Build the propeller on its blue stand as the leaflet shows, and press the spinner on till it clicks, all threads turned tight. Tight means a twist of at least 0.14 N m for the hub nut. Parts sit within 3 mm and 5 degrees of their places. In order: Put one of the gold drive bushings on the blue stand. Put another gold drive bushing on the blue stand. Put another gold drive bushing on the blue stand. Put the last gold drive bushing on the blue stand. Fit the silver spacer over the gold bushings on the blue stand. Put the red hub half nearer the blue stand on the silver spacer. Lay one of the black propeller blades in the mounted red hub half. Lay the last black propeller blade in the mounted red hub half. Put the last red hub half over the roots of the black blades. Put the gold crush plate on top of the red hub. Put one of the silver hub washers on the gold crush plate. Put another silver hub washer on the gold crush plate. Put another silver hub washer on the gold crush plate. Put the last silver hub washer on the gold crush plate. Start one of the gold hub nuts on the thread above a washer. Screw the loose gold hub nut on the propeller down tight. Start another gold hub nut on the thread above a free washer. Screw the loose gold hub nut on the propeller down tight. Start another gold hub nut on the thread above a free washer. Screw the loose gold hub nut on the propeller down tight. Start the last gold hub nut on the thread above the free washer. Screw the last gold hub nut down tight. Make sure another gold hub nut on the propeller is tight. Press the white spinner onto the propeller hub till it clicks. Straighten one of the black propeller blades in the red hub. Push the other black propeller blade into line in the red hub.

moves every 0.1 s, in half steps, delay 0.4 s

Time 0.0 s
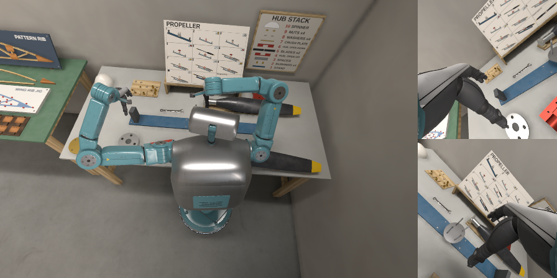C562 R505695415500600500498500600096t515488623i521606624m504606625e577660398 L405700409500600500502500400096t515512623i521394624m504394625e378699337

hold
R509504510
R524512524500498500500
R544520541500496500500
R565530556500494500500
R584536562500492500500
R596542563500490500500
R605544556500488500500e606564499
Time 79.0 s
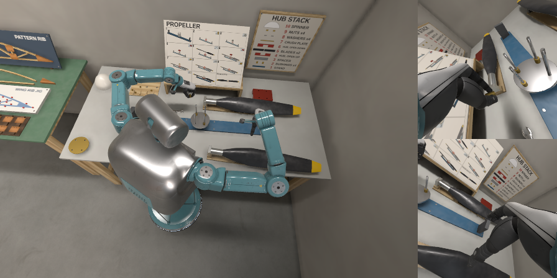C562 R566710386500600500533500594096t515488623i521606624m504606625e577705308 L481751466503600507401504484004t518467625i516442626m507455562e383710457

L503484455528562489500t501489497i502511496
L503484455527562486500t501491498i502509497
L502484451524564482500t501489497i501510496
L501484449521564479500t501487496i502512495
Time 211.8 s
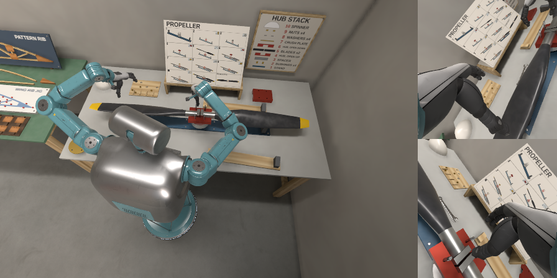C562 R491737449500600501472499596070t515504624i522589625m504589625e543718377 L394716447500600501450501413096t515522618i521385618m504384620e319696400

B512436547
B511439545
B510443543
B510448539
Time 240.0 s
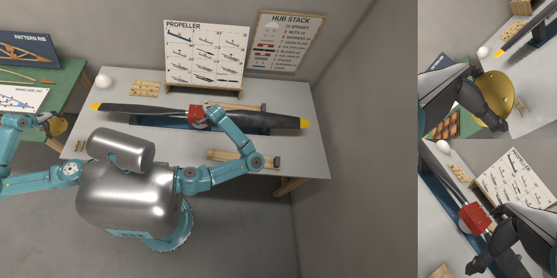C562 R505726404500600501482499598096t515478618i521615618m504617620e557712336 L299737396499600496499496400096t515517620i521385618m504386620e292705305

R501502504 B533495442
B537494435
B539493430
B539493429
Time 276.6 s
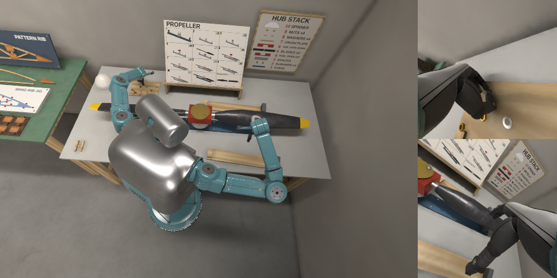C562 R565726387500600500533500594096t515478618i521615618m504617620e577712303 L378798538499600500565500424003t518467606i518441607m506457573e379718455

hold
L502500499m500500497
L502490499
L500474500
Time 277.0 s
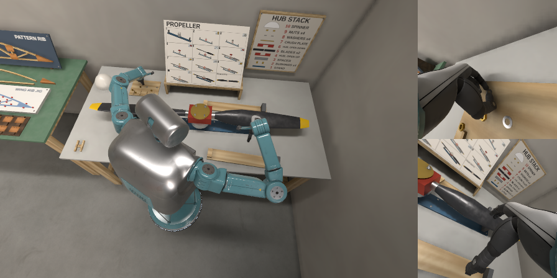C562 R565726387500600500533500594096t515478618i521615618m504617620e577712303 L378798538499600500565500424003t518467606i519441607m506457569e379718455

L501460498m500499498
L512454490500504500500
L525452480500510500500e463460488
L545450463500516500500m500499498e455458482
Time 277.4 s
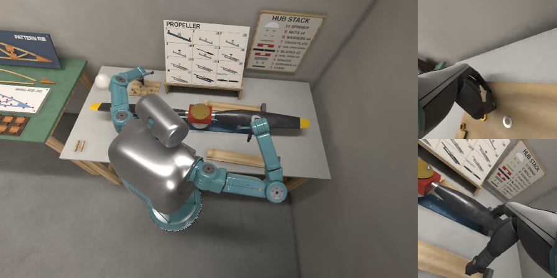C562 R565726387500600500533500594096t515478618i521615618m504617620e577712303 L379797538499600499565500424003t518467607i519442608m506457566e379717455

L562450448500522500500e451464477
L574452440499528498500
L578456439498532499500
L580458438498536501500
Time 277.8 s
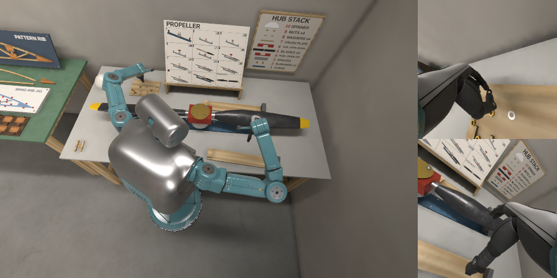C562 R565726387500600500533500594096t515478618i521615618m504617620e577712303 L382787535499600500561501421003t518467607i519442608m506456564e372710453

L581460436498538501500
L582462433498542501500
L583462435498544499500
L581464436498546499500e492490494
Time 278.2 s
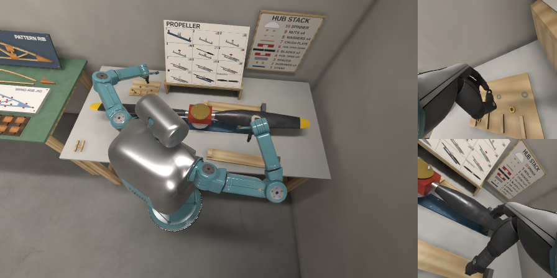C562 R565726387500600500533500594096t515478618i521615618m504617620e577712303 L398776522499600500542501409004t518467607i519442608m506455562e363705448

L583464435498548499500e500484500
L583466435500548500500
L583468435500548500500
L583468435498548501500
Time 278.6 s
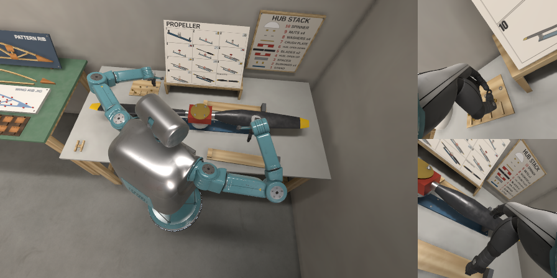C562 R565726387500600500533500594096t515478618i521615618m504617620e577712303 L414769510499600500517501401004t518467607i519442608m506455562e359703445

L582468433498548499500
L584468433498548499500
L583470435498548501500e533474519
L583470435500546500500
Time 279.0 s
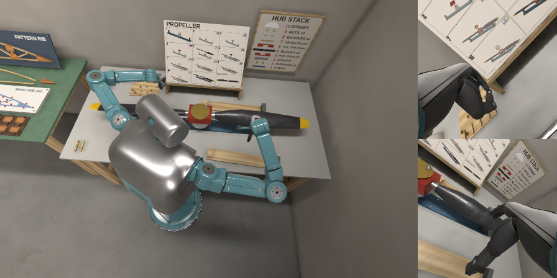C562 R565726387500600500533500594096t515478618i521615618m504617620e577712303 L432761496499600501481501402004t518467607i519442608m506455562e359701446

L583472435499544498500
L584474433498542499500
L584474433498538499500e560470519
L584478433500536500500
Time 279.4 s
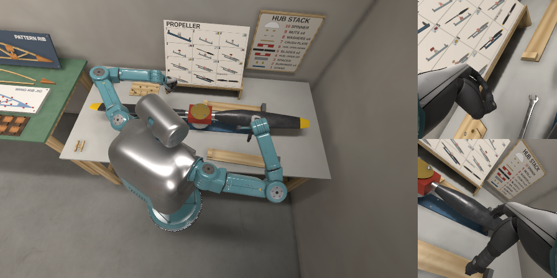C562 R565726387500600500533500594096t515478618i521615618m504617620e577712303 L452754480499600501444500417004t518467607i519442608m506455562e365697449

L585480435500532500500
L581488436499528498500
L574498440499524498500
L554510457499516498500e556492506
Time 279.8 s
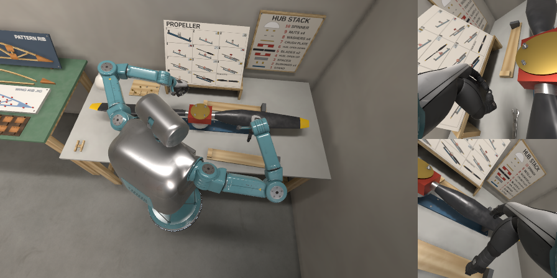C562 R565726387500600500533500594096t515478618i521615618m504617620e577712303 L470748466499600500422500438004t518467607i519442608m506455562e376691454

L534520473500510500500e537500505
L515514487e518504503
hold
L501500502499500498500
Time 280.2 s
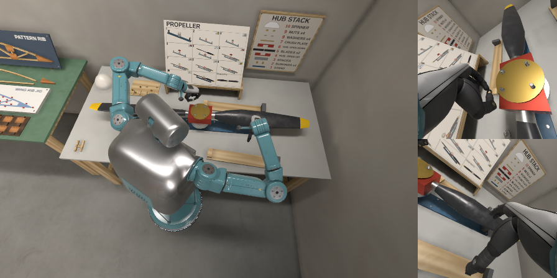C562 R565726387500600500533500594096t515478618i521615618m504617620e577712303 L487746452500600501411500455004t518467607i519442608m506455562e393688457

hold
hold
hold
hold
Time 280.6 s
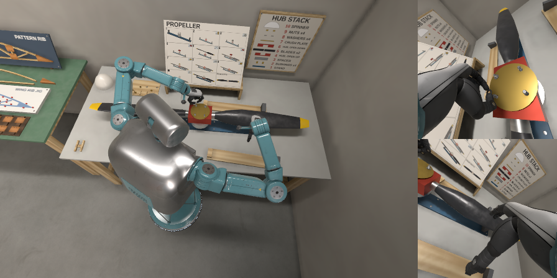C562 R565726387500600500533500594096t515478618i521615618m504617620e577712303 L490749450500600501410500457004t518467607i519442608m506455562e398688458

L498508501
L498518501
L498522501
L500520500
L501512502
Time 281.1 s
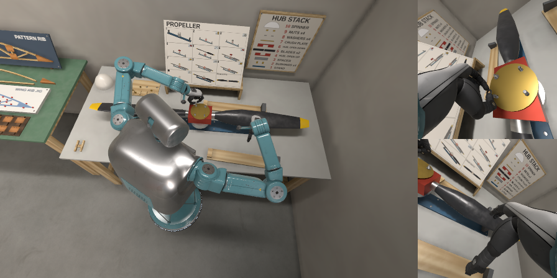C562 R565726387500600500533500594096t515478618i521615618m504617620e577712303 L490749450500600501410500457004t518467607i519442608m506455562e398688458

L501506502
L498504501
hold
L499502498
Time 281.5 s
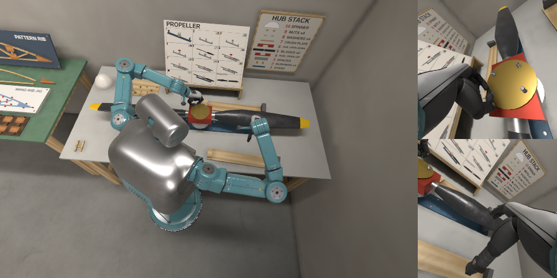C562 R565726387500600500533500594096t515478618i521615618m504617620e577712303 L490753450500600501410500457004t518467607i519442608m506455562e398690458

L501502496
L501502498
L502502499
L502500501
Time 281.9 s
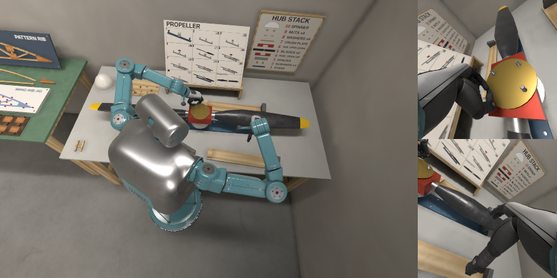C562 R565726387500600500533500594096t515478618i521615618m504617620e577712303 L490754450500600501410500457004t518467607i519442608m506455562e398691458

L501500504
L499500502
L496502501
hold
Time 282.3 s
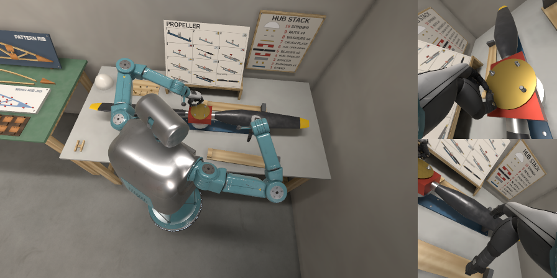C562 R565726387500600500533500594096t515478618i521615618m504617620e577712303 L490754450500600501410500457004t518467607i519442608m506455562e398691458

L498502499
L499502498
L501502498
L502504499
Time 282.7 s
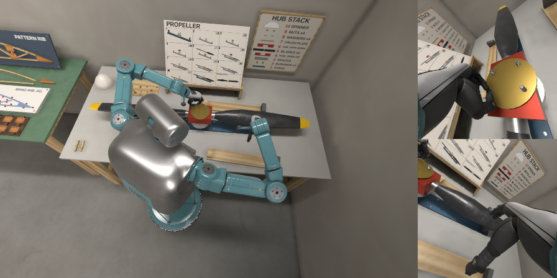C562 R565726387500600500533500594096t515478618i521615618m504617620e577712303 L490754450500600501410500457004t518467607i519442608m506455562e398691458

L500504500
L500510500
L500512500
L500510500
hold
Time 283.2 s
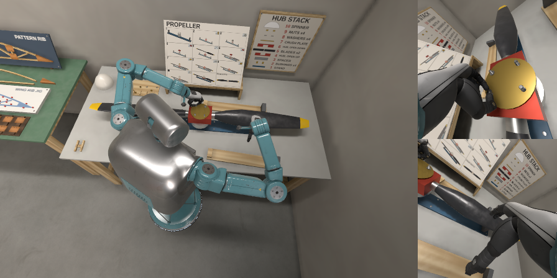C562 R565726387500600500533500594096t515478618i521615618m504617620e577712303 L490755450500600501410500457004t518467607i519442608m506455562e398692458

hold
hold
Lt500497499i500503499
Lt499500500i500501500
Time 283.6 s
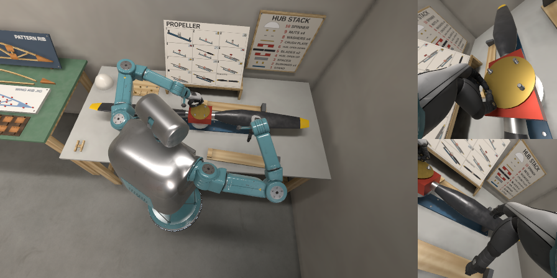C562 R565726387500600500533500594096t515478618i521615618m504617620e577712303 L490757450500600501410500457004t518467607i519442608m506455562e398693459

Lt500501500i500499500
Lt500502500i500498500
Lt501503500i500497500
Lt500506500i499492500m500501505
Lt500504500m500501506
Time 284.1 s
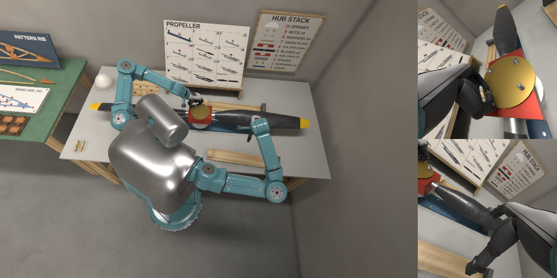C562 R565726387500600500533500594096t515478618i521615618m504617620e577712303 L490757450500600501410500457004t517467607i518442608m506455562e398693459

Lm500500506
Lm500500506
Lm500500505
Lm500501504
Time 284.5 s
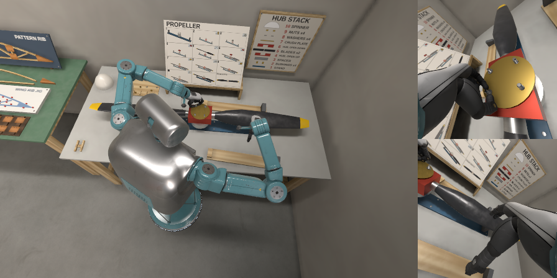C562 R565726387500600500533500594096t515478618i521615618m504617620e577712303 L490757450500600501410500457009t518470607i518438608m506455563e398693459

Lm500501503
hold
Lm500500501
hold
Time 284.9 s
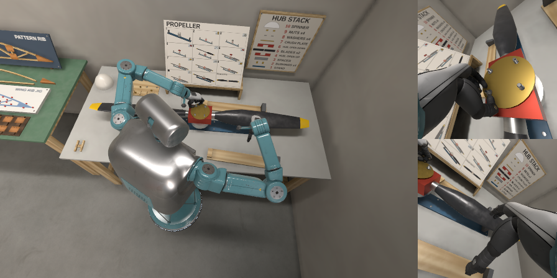C562 R565726387500600500533500594096t515478618i521615618m504617620e577712303 L490757450500600501410500457013t518473607i517433608m506456572e398693459

L500488500t500501500
L501468502i500499499
L499456502e494470493
L495456506
L480466517500496500500
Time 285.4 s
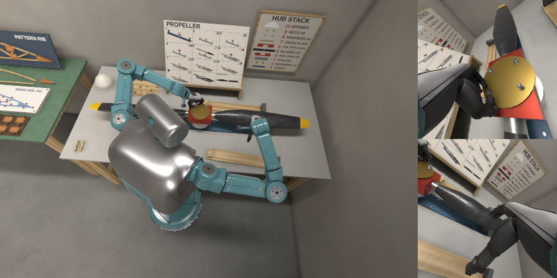C562 R565726387500600500533500594096t515478618i521615618m504617620e577712303 L490757450500600501410500457013t518473607i517433608m506457574e398693459

L458482534500494500500i500500501
L435496553500490500500
L415510565498486501500
L407520572499484502500
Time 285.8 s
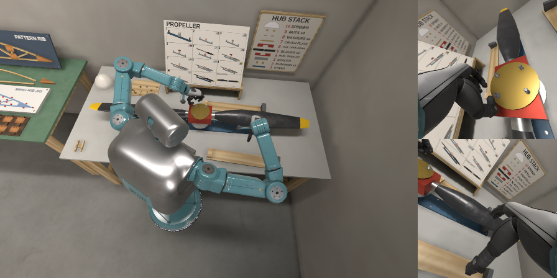C562 R565726387500600500533500594096t515478618i521615618m504617620e577712302 L489748451500600501410501457014t518474607i517432607m506457574e397688457

L404526575501480502500e415526474
Re501506504 L404528577500478500500e419524468
L404530575500476500500
L404534575501474502500
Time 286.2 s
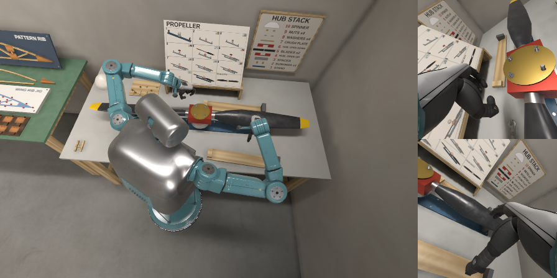C562 R565726387500600500533500594096t515478618i521615618m504617620e577712302 L474748463500600500414500449014t518474607i517432608m506457574e382690455

L404534575501474502500
L406536575500474500500
L406536575500474500500
L406538575501474502500
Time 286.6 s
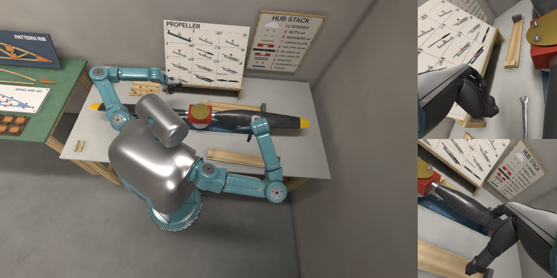C562 R565726387500600500533500594096t515478618i521615618m504617620e577712303 L453754479500600500423500436014t518474607i517432608m506457574e365697449

L405540573501474502500
L405542573500474500500
L407542574500476500500
L409546573502478501500
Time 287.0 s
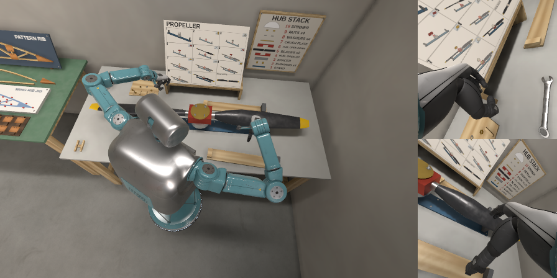C562 R565726387500600500533500594096t515478618i521615618m504617620e577712303 L432762495500600500437500422014t518474607i517432608m506457574e354703442

L409550571502478501500e507500508
L415552565500482500500
L424552560500486500500
L442554545502490501500
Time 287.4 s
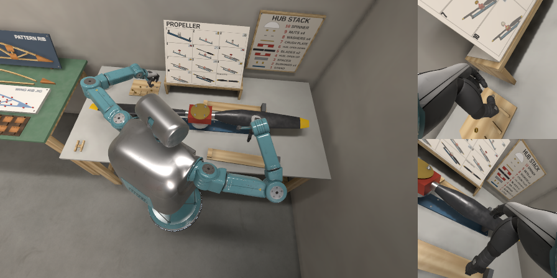C562 R565726387500600500533500594096t515478618i521615618m504617620e577712303 L411771511500600499453499412014t518474607i517432608m506457574e351706439

L465546529502492501500
L483532513
L495514506
hold
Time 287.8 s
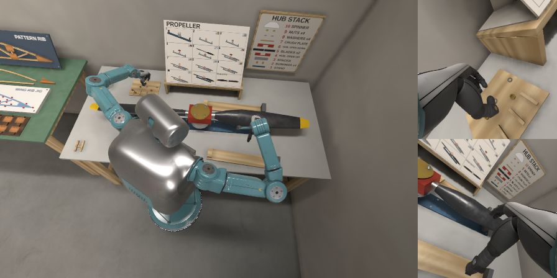C562 R565726387500600500533500594096t515478618i521615618m504617620e577712303 L394783525500600499464499407014t518474607i517432608m506457574e355707442

hold
L500500500
hold
hold
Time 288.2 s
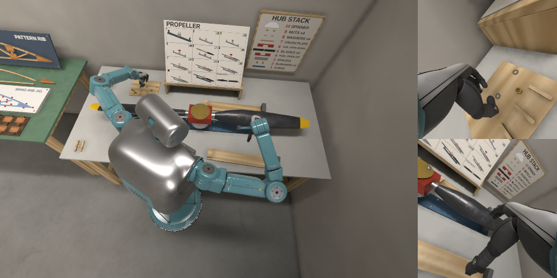C562 R565726387500600500533500594096t515478618i521615618m504617620e577712303 L390788527500600500466499406014t518474607i517432608m506457574e358709445

L502518499
L502534499
L502542499
L500540500
L500530500
L498520501
L500512500
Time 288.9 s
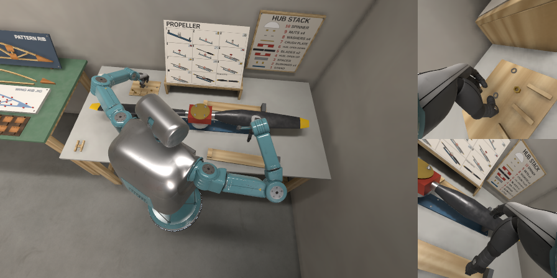C562 R565726387500600500533500594096t515478618i521615618m504617620e577712303 L391792527500600500466499406014t518474607i517432608m506457574e359710446

L499508498500500500500
hold
hold
Lt500495500i500504501
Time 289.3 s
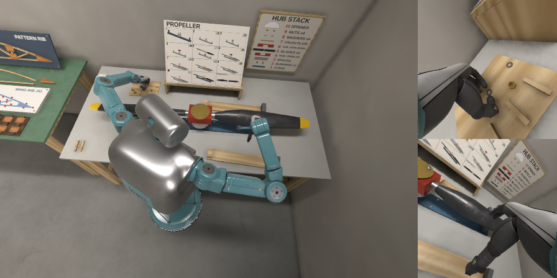C562 R565726387500600500533500594096t515478618i521615618m504617620e577712303 L391798528500600500466500406014t518474607i518433607m506457574e362713447

hold
Li500505500
Li500505500
Lt500498500
L499508498i500504501
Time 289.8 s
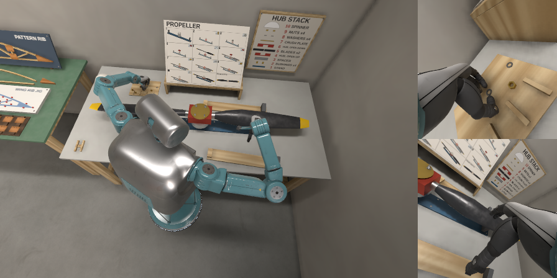C562 R565726387500600500533500594096t515478618i521615618m504617620e577712303 L391798528500600500467500406013t517473606i518433607m506457574e362713447

Lt500497500i500504501
Lt500497500i500504501
L499508496498500501500t500496500i500504500
Lt500499499i500501499
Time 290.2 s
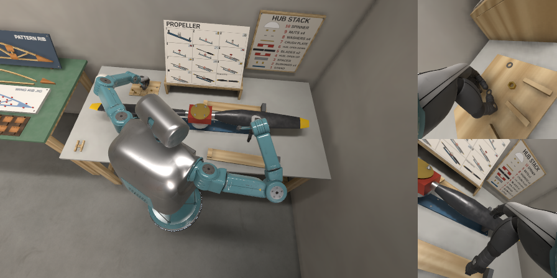C562 R565726387500600500533500594096t515478618i521615618m504617620e577712303 L391798528500600501467501406006t517469606i518439607m506457574e362713447

Lt501497498i501503498m500500497
Lt501496497i501505497
Lm500500497
Lt501495498i501506498m500500497
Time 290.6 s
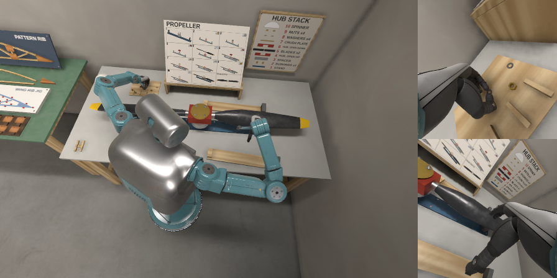C562 R565726387500600500533500594096t515478618i521615618m504617620e577712303 L391798528500600501467501406003t517467607i518441608m506457574e362713447

Lm500500497
hold
Lm500500497
L499504496
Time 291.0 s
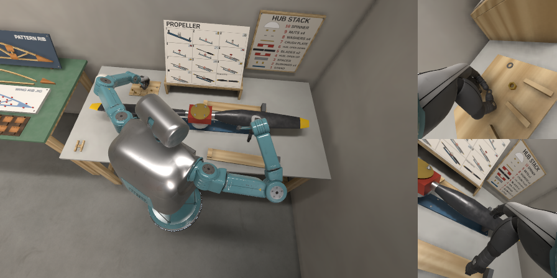C562 R565726387500600500533500594096t515478618i521615618m504617620e577712303 L391798528501600501467501406003t518467606i518441607m506457572e362713447

L499496496m500500497
L499482496
L499466498t500495497m500500497
L507446496500502500500t500496498
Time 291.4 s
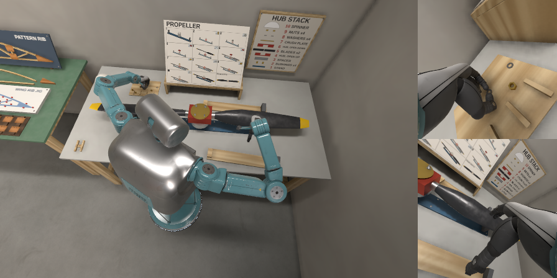C562 R565726387500600500533500594096t515478618i521615618m504617620e577712303 L391798528501600501467501406003t518467606i518441607m507456568e362713447

L519428488500508500500t500498498i501503498m500499498
L539422476500512500500t500498499i500503499m500499500
L559426461500516500500m500499502
L575434450498520501500i500504498m500500502
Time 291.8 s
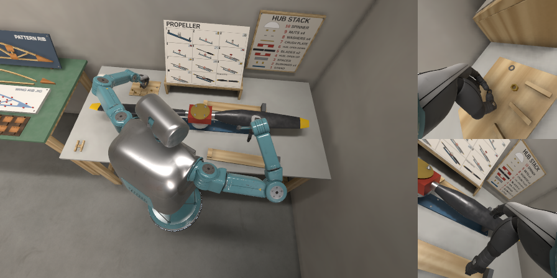C562 R565726387500600500533500594096t515478618i521615618m504617620e577712303 L391793527500600500467500406003t518467606i518441608m507456564e360711446

L581444442498522501500t500497498m500500501
L586452439499524498500t500496498i501505497m500500499
L585456437499528498500
L585460437498530501500t500495497i501506497m500499498
